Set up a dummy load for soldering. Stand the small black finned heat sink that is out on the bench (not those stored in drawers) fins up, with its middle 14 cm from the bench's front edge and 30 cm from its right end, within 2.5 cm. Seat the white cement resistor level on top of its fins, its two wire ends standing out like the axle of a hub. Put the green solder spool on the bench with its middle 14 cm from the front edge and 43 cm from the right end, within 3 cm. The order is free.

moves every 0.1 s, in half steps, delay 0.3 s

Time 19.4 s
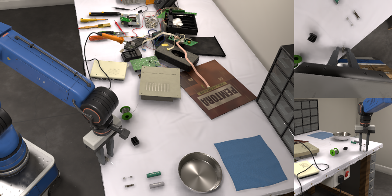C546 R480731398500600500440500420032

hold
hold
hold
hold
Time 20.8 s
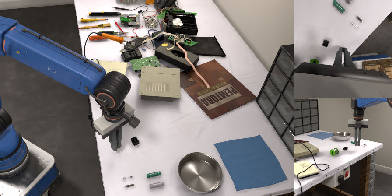C546 R490722406499600499426499433008

R519526516502508498500
R506520505
R500508500
hold
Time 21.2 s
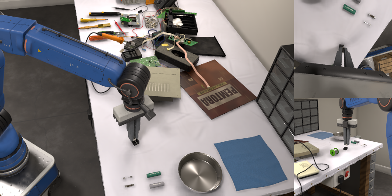C546 R504724416499600499414499449008

hold
R496496500
hold
R498496500500500500518
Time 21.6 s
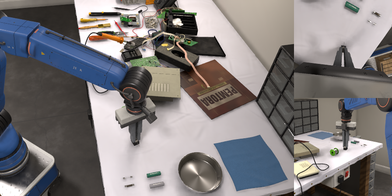C546 R505728417500600500413500450008

hold
hold
hold
R498488500
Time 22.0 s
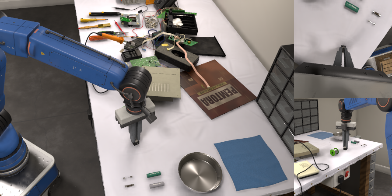C546 R505728417500600500413500450009

R498476500
R496456500
R496430498
R494412497
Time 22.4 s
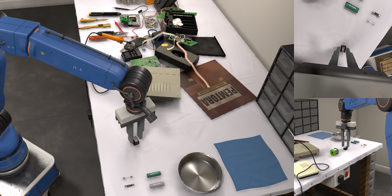C546 R505727417500600500413500450026

R490406497
R484414496
R480432496
R484454496
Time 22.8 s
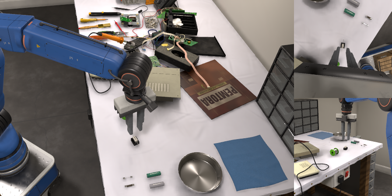C546 R504714417500600500413500450026

R490476497
hold
hold
R498496500
